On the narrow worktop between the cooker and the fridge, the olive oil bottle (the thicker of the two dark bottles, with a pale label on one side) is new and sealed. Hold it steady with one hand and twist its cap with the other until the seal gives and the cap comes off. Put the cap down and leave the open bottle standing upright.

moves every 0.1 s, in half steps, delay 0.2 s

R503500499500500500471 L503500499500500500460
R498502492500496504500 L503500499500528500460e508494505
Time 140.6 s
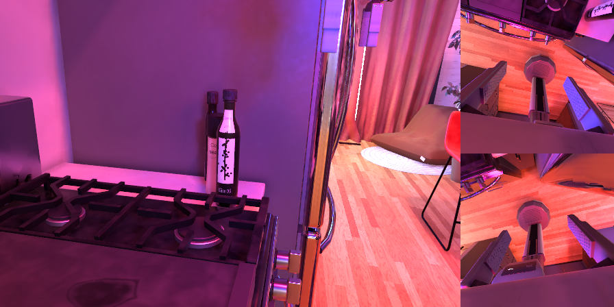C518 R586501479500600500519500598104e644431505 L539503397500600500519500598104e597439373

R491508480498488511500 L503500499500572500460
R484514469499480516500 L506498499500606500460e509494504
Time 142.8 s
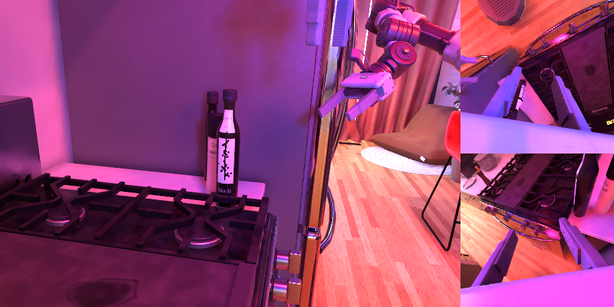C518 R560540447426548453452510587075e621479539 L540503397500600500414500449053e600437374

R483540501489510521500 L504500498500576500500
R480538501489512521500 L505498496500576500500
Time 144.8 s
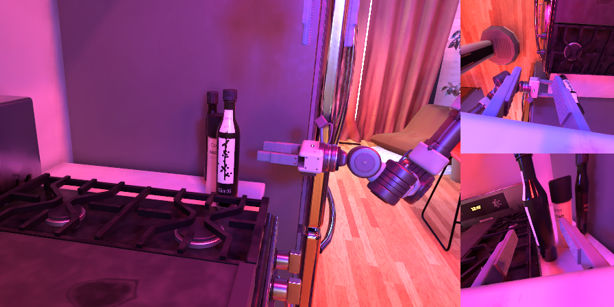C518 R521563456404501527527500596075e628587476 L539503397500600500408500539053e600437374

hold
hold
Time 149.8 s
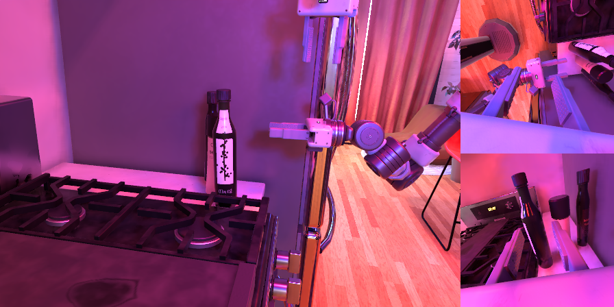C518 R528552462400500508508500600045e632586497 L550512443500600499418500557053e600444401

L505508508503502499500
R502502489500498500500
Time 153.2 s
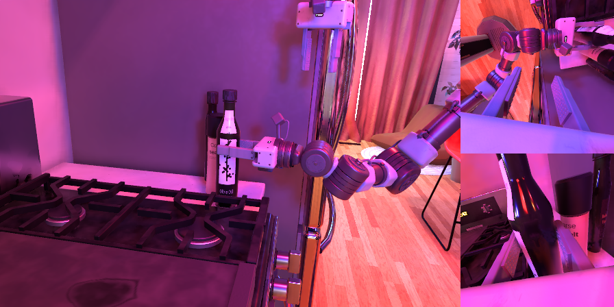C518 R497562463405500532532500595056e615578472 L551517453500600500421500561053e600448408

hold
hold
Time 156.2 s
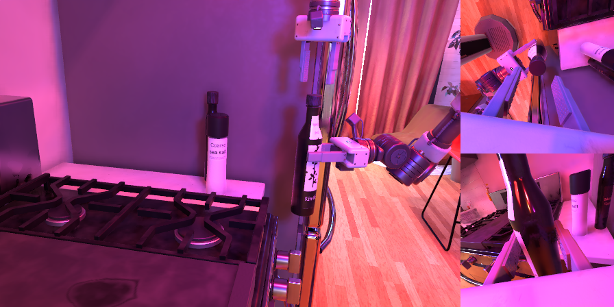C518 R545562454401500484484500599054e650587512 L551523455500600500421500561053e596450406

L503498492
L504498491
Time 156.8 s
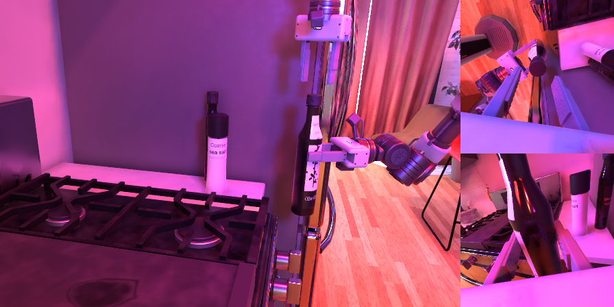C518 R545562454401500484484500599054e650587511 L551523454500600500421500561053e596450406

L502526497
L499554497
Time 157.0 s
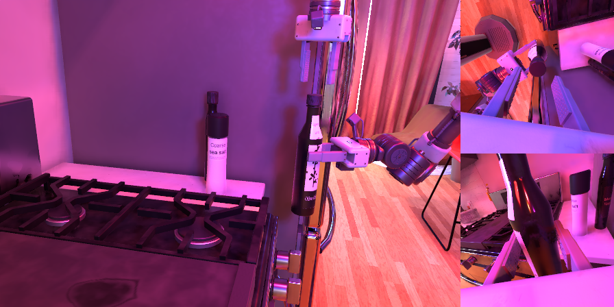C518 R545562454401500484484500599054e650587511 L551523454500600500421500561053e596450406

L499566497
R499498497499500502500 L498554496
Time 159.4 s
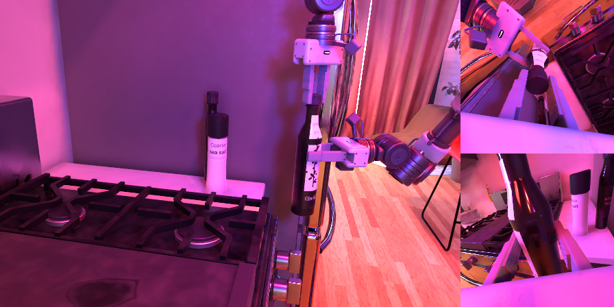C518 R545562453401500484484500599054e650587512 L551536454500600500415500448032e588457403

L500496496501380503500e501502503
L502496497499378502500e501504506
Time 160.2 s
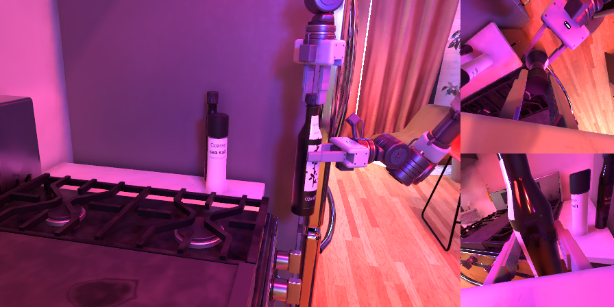C518 R545562454401500484484500599054e650587512 L551536454501600500565499424032e588457404

L503496495499380502500e501502503
L503496495499378502500e498504503
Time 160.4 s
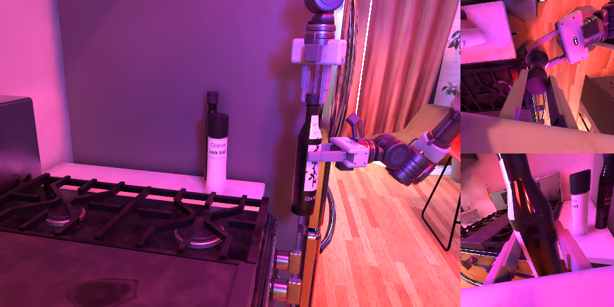C518 R545562454401500484484500599054e650587512 L551535454501600500585499448032e589457404

L502498497499380502500e500504504
L502498497500378500500e501504506
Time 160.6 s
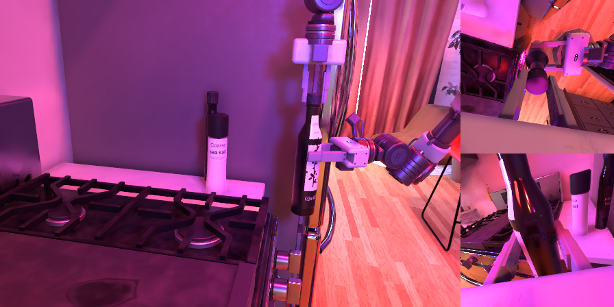C518 R545562453401500484484500599054e650587512 L551535454501600500599499486032e589457403

L502496497500380500500e501504506
L502496497500380500500e500506504
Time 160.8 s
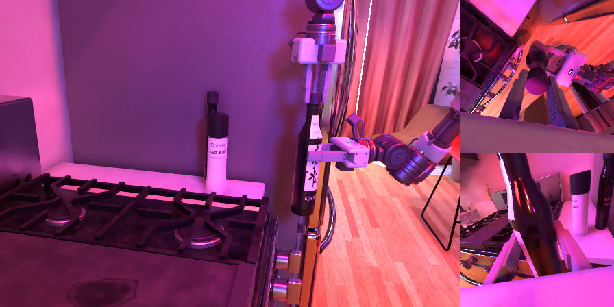C518 R545562453401500484484500599054e650586512 L551535454500600500593500536032e588457403

L503496495500378500500
L503496495500388500500e491514506
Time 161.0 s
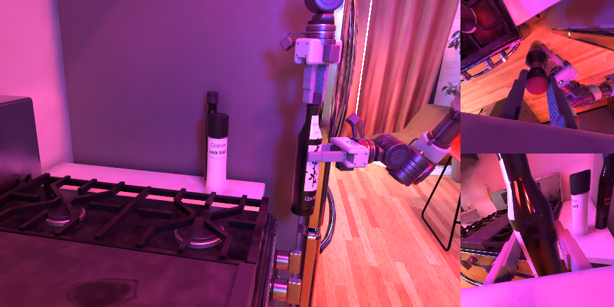C518 R545562454401500484484500599054e650587512 L551535454500600500571500570032e588457403

L503494495500426500500
L504492498500468500500
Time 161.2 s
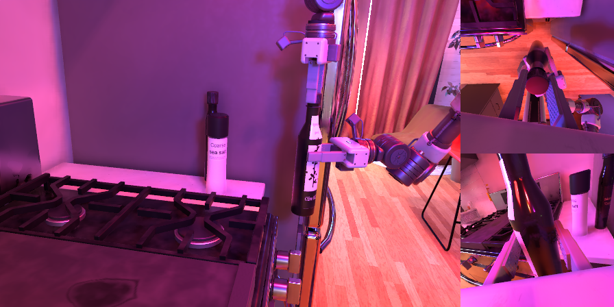C518 R545562454401500484484500599054e650587512 L551535454500600500537500593032e588458403

L504492498
hold
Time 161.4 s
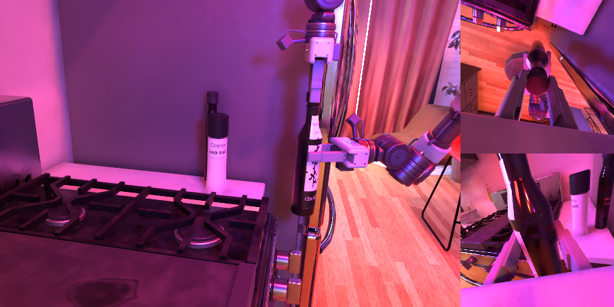C518 R545562454401500484484500599054e650587512 L550534454500600500507500600032e587459403

hold
hold
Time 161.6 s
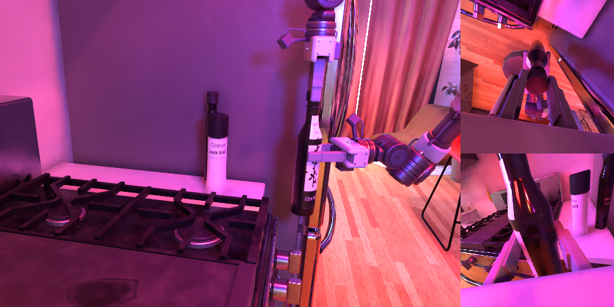C518 R545562454401500484484500599054e650587512 L550534454500600500504500600032e588458404

L503482495
L505462496
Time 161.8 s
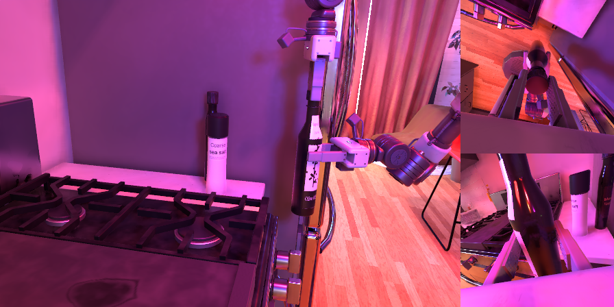C518 R545562454401500484484500599054e650587512 L551534454500600500505500600032e588458404

L504448498
R501494498500502500500 L506452499e532480525
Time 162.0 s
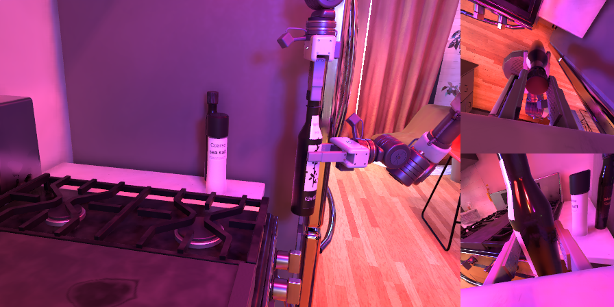C518 R545562454401500484484500599054e650587512 L550534454500600500505500600032e588458404

R483486508500506500500 L504470498e521488518
R459474516500514500500 L503488495
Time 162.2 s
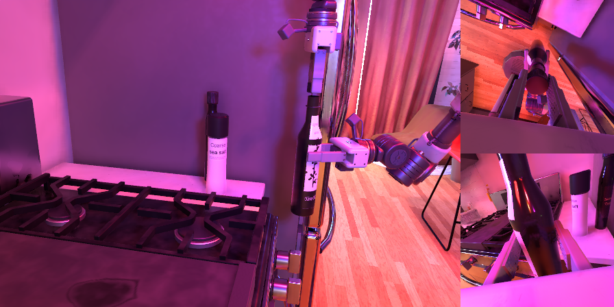C518 R545562454401500484484500599054e650587512 L550528454500600500505500600032e591456406

R432462528502522501500e435500453
R416452531500530500500e418498431
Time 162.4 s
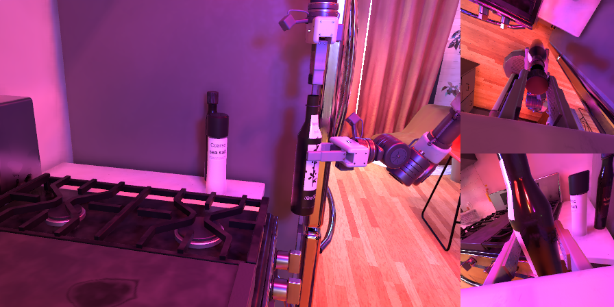C518 R544562454401500486486500599054e649587510 L551524455500600500505500600032e594454407

R407446533500534500500e407490412
R406444528500536500500e402482397
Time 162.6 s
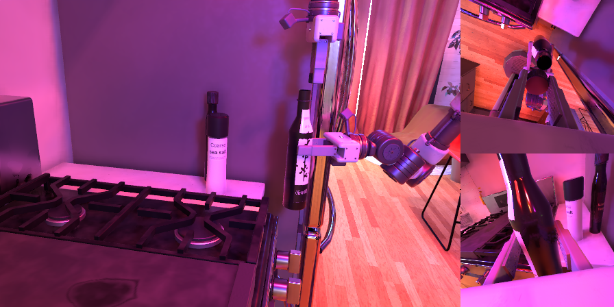C518 R540559456400500490490500600054e644587506 L551524455500600500505500600032e594454407

R403448518500534500500e399468398 L507498497
R400456507500532500500e402454404
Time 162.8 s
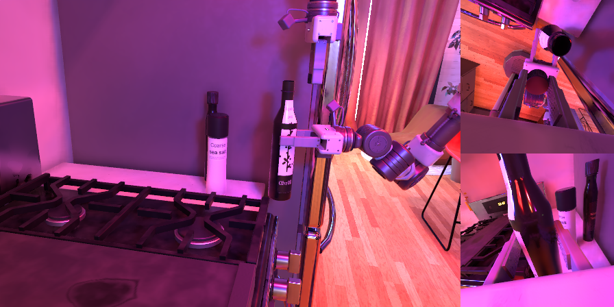C518 R531555460400500501501500600054e635586498 L550524454500600500505500600032e594454407

R396466495500528500500e407444407
R403482488500524500500e422444417
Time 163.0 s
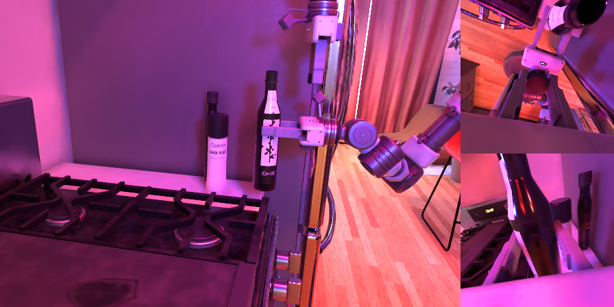C518 R518549463401500515515500599054e625584488 L550524454500600500505500600032e594454407

R428524487500516500500e457466444
R461564494e495494475 L504500493
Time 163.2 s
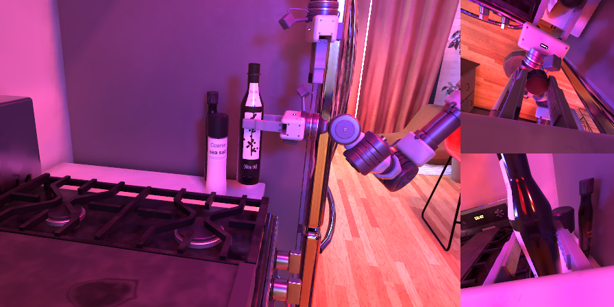C518 R508546464403500525525500597054e616579479 L550524454500600500505500600032e594454407

R488578500e515514495 L502510478500510500500
R502566501e516516501 L499522457500522500500
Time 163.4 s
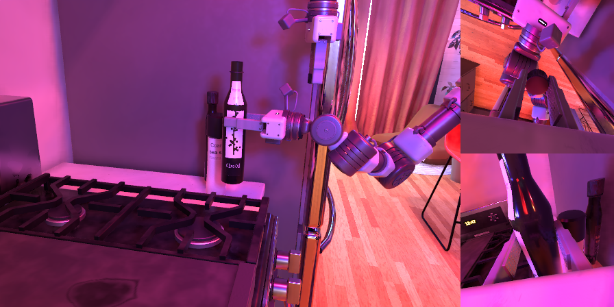C518 R499546462405500532532500595054e611574472 L550524454500600500505500600032e594454407

R503550499 L493532434500532500500
R500534496500500500500 L490536420500536500500
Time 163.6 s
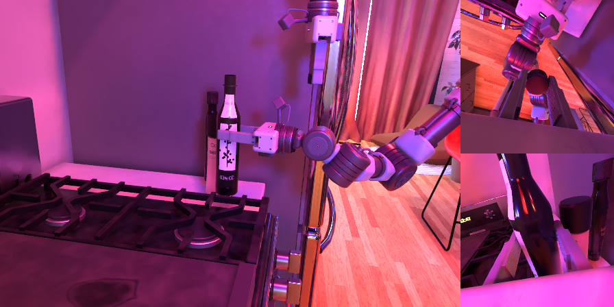C518 R497555462405500532532500595054e612576472 L550525453500600500507500600032e593453405

R502514494 L489538417500538500500
R504504498500500500521 L489540417500538500500
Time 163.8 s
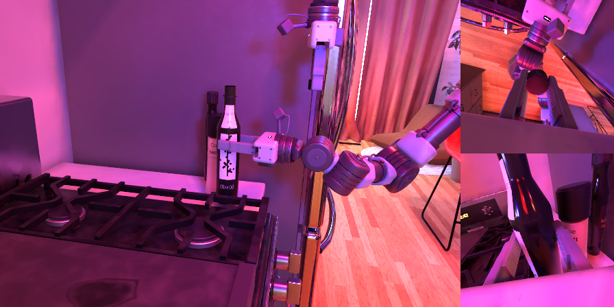C518 R497560463405500532532500595054e614577472 L549528447500600500517500598032e589453398

L491538418500538500500
L491538421500540500500e485506431
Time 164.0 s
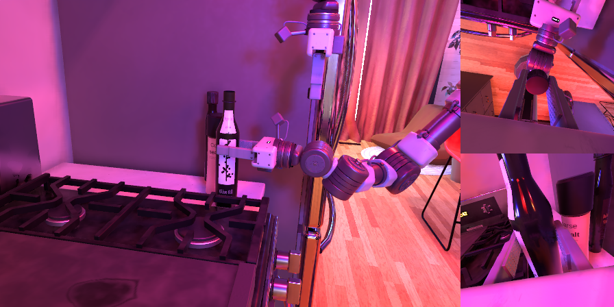C518 R497562462405500532532500595054e615578472 L548532439500600500530500595032e586453389

L490540420500540500500e489506436
R503500499 L488540419499540502500
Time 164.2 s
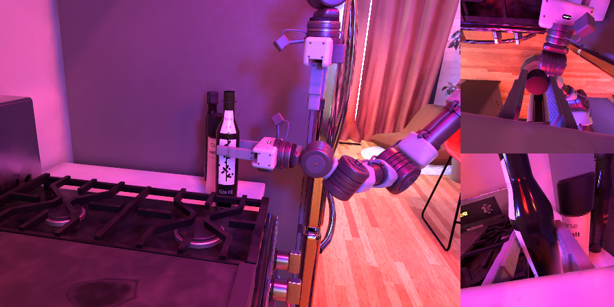C518 R497562462405500532532500595057e615578472 L547535433500600500539500592032e583454381

L489538421500538500500
L489536424500536500500
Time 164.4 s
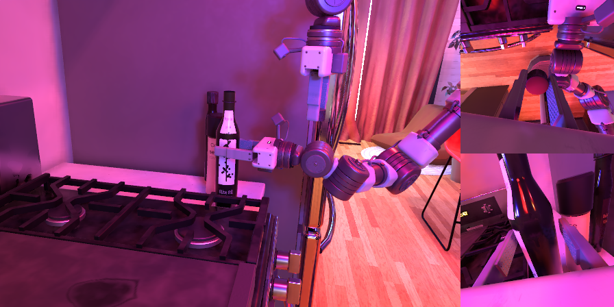C518 R497562462405500532532500595075e615578472 L545540423501600500555500584032e583454374

L491530437500530500500e485526450
R503498502 L494524451499524502500e487524461
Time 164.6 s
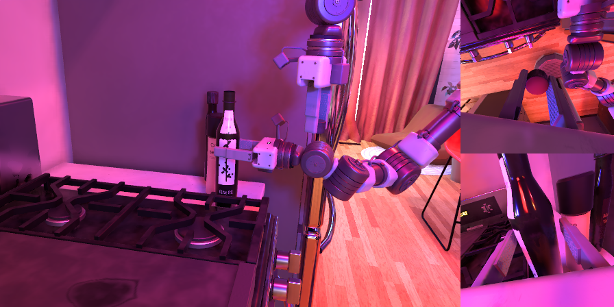C518 R497563462405500532532500595075e615578472 L544543417500600500563500578032e582455367

L498512473499514502500
hold
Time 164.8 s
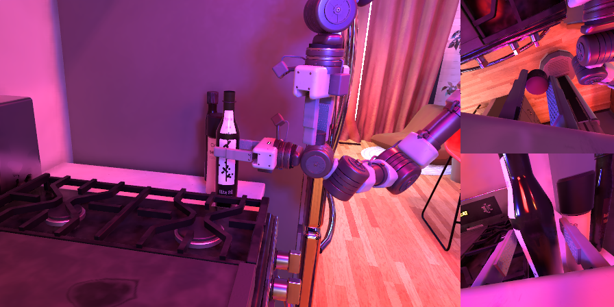C518 R497563462405500532532500595075e615578472 L542548408501600500573499568032e581457362

hold
hold
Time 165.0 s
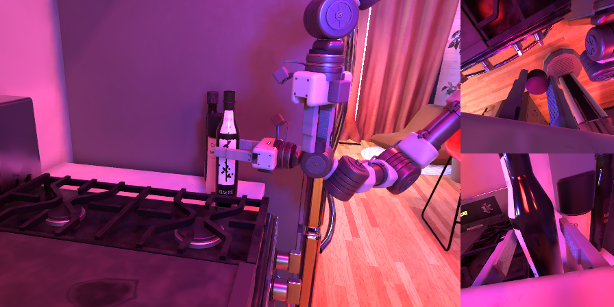C518 R497563462405500532532500595075e615578472 L542549404500600500577500563032e580459358

hold
hold
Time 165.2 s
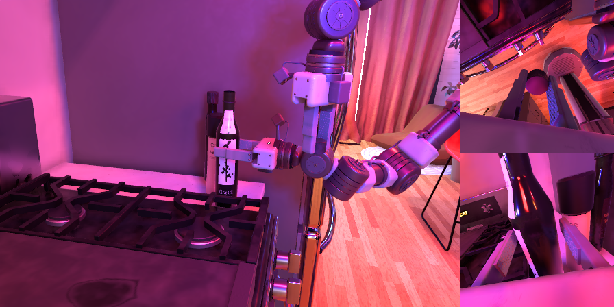C518 R497563462405500532532500595075e615578472 L542549404500600500578500563032e580458358

hold
R503498502 L502498504
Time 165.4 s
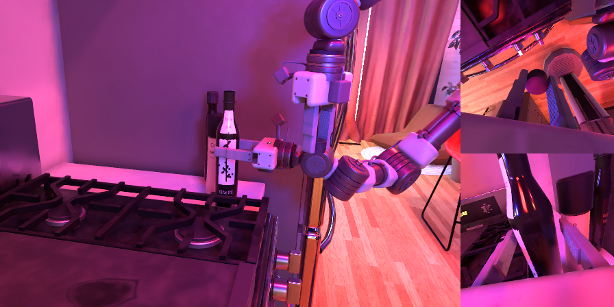C518 R497563462405500532532500595075e615578472 L542549405500600500577500563032e580458358

L503498507
R502498504
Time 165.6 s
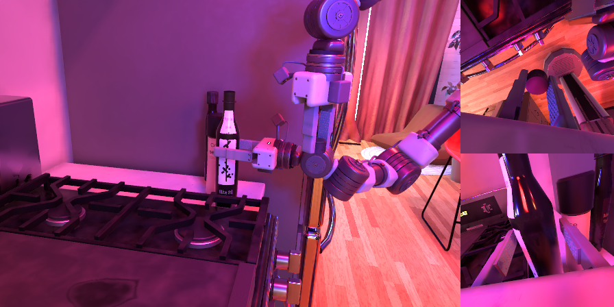C518 R497563462405500532532500595075e615578472 L542549405500600500577500563032e580458358

hold
hold
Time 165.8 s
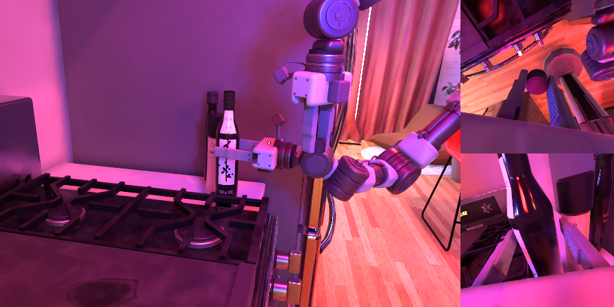C518 R497563462405500532532500595075e615578472 L542549405500600500577500563032e580458359

hold
R529498492
R557496482
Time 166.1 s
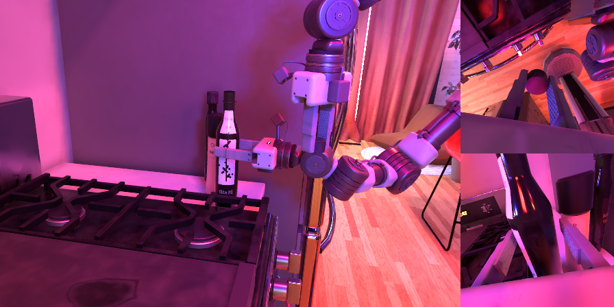C518 R497563462405500532532500595075e615578472 L542549405500600500577500563032e580458359

R586496470500496500500
R595490463500492500500 L504498500
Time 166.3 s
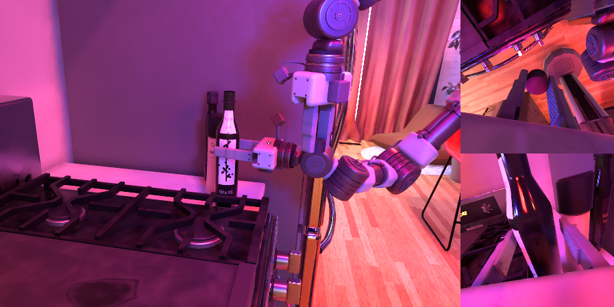C518 R498563462405500532532500595075e615579472 L542549405500600500577500563032e580458359

R589486457500480500500e545530529
R573478452501470498500
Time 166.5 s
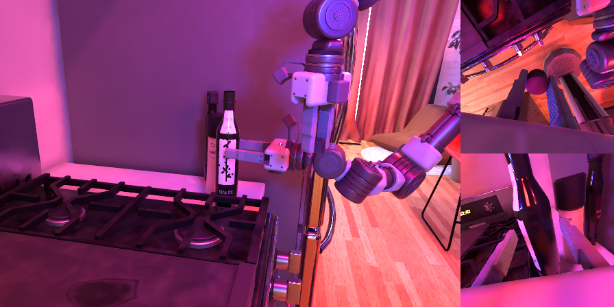C518 R504563460405500532532500595075e620582472 L542549405500600500577500563032e580458359

R559476452501462498500
R551476454499460497500
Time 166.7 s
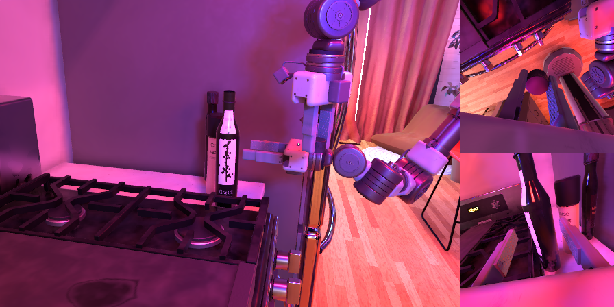C518 R515561455403501526526500597075e625585473 L542549405500600500577500563032e580459359

R548478455499460497500
R547478456502460497479
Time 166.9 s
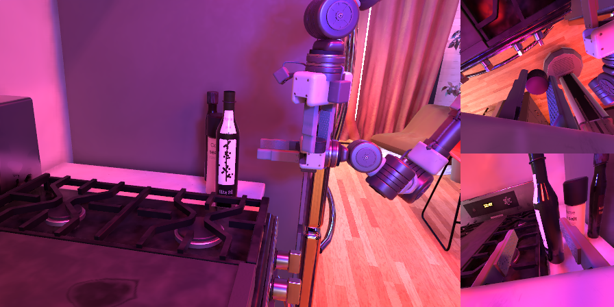C518 R519560451402501517517499598075e628587479 L542549405500600500577500563032e580459359

R554478456502460497500
R561476456502460497500e504470602
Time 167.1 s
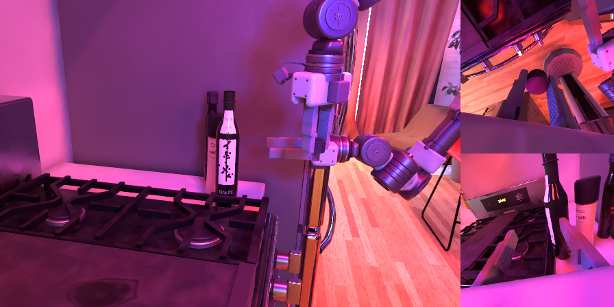C518 R525557445400503501501499600075e631588486 L542549405500600500577500563032e580459359

R572474451500458496500
R579472446500458496500
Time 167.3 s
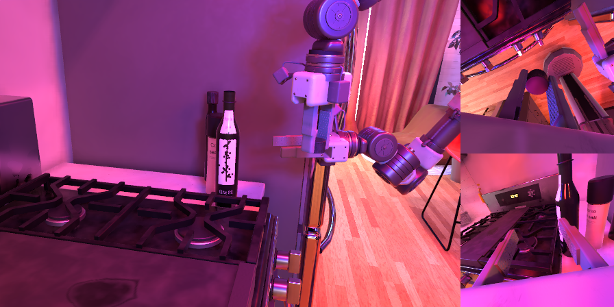C518 R528556442400504491491499600073e632586494 L542549405500600500577500563032e580459359

R578468438499458497500
R571466429501460498500
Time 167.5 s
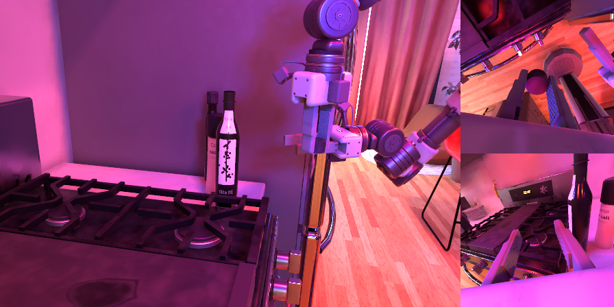C518 R534553438403505478478499597057e632583503 L542549405500600500577500563032e580459359

R555462419502460497500
R537464409502460497500
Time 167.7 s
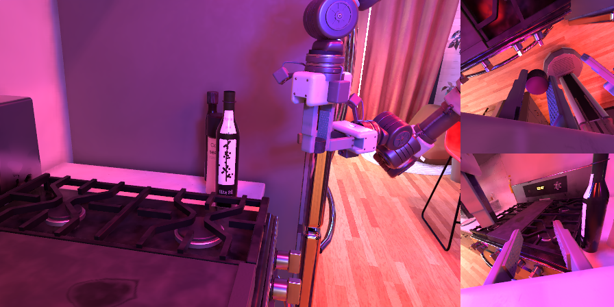C518 R542551433407506465464499593054e632579511 L542549405500600500577500563032e580459359

R498474413500470496500e408410514
R468490420500480496500
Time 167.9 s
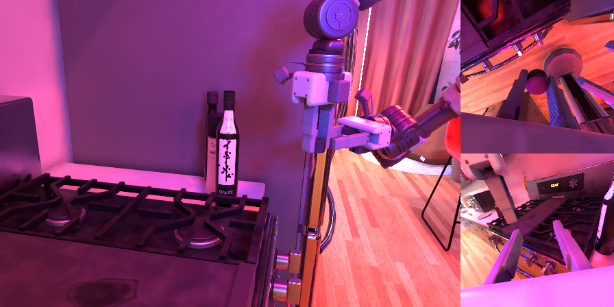C518 R549546423414507450450499586054e627573516 L542549406500600500577500563032e580459359

R452498434501490498500
R452502448
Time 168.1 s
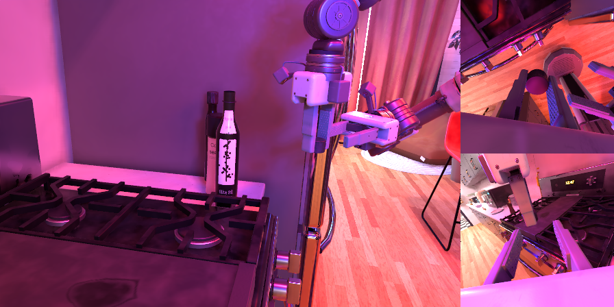C518 R550543415420508441441500580054e619565517 L542549405500600500577500563032e580459359

R460502462
R467500470
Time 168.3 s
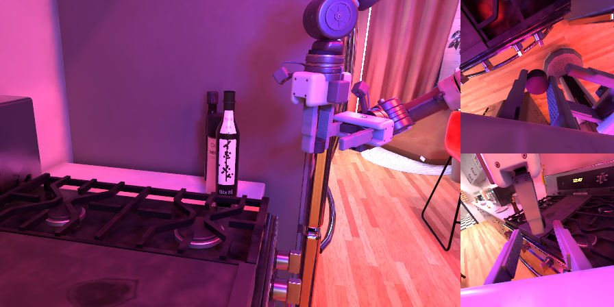C518 R545543408422509438438500578054e612561513 L542549405500600500577500563032e580459359

R480500483
hold
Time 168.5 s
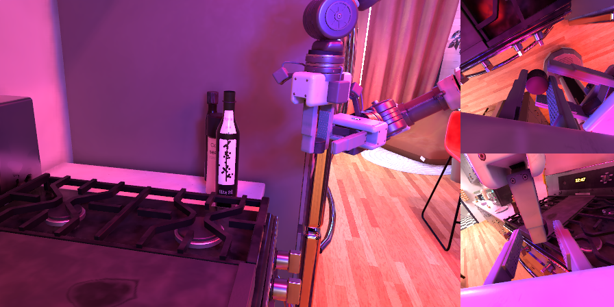C518 R540544404422509437437500578054e609561509 L542549405500600500577500563032e580459359

hold
R503498502500500500467
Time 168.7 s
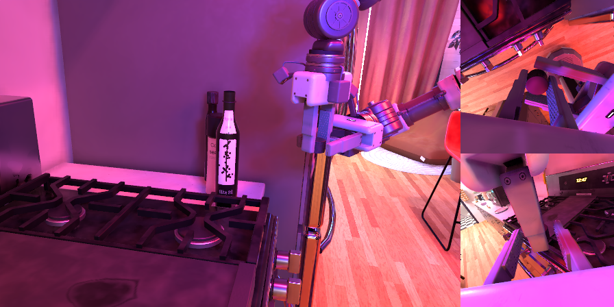C518 R538544402422509437437500578054e607561507 L542549405500600500577500563032e580459359

hold
hold
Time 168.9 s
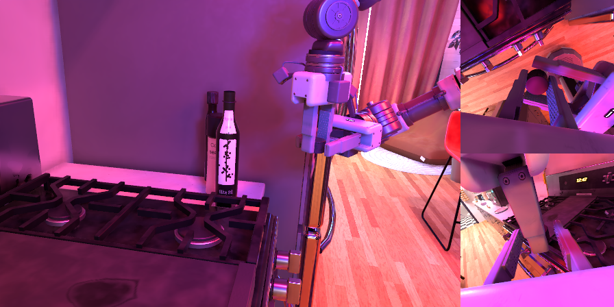C518 R538544402423509437437500578054e607561507 L542549405500600500577500563032e580459359

R503500499
hold
